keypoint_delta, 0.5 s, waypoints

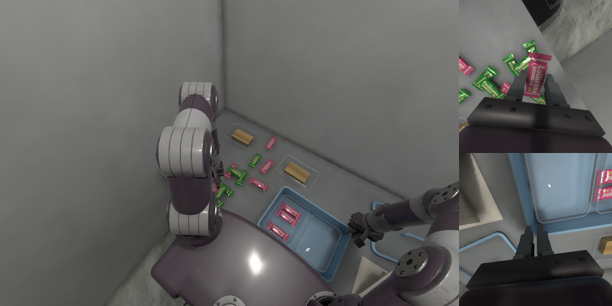R 487 804 160, 0 100 0, -78 0 63, 12. L -77 803 375, -2 98 -18, -99 -4 -14, 39. Base. Camera 936, 0 83 56, 100 0 0

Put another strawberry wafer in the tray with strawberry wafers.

R500500499500500501500500501 L615502450489501537461493456 B500500500
